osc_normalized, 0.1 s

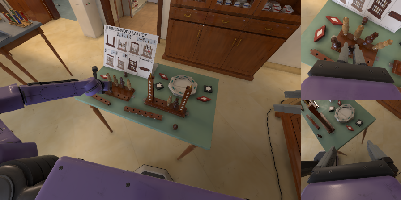R 496 -452 286, 45 54 -71, 76 -65 0, 94. L 575 381 105, 69 8 -72, 12 -99 0, 19. Base. Camera 121 14 694, 55 11 -83, 20 -98 0

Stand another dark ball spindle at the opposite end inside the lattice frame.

[0.000, 0.000, 0.000, 0.000, 0.000, 0.000, -1.00, -0.021, -0.082, 0.041, 0.000, 0.000, 0.000, 1.00, 0.000, 0.000, 0.000]
